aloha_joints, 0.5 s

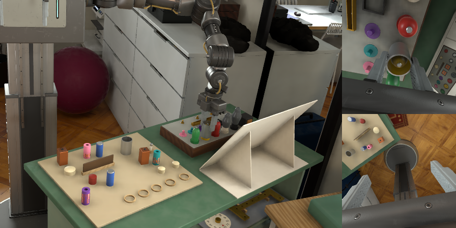R joints 130 11 -86 113 -84 41 -164, 383 -53 509, 0 0 -100, 0 -100 0, 110. L joints 88 78 -119 88 -59 0 31, 374 620 103, -1 0 -100, 94 34 -1, 40. Torso joints 895. Base. Camera 1734 -133 925, -82 36 -46, 34 93 12
[1.528, 1.358, -2.082, 1.543, -1.023, 0.006, 0.539, 0.36, 2.271, 0.187, -1.504, 1.965, -1.457, 0.708, -2.869, 1.00, 0.895, 0.000, 0.000, 0.000]

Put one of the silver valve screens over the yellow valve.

[1.508, 1.350, -2.086, 1.531, -0.998, 0.007, 0.537, 0.27, 2.272, 0.188, -1.503, 1.965, -1.457, 0.709, -2.868, 1.00, 0.895, 0.000, 0.000, 0.000]
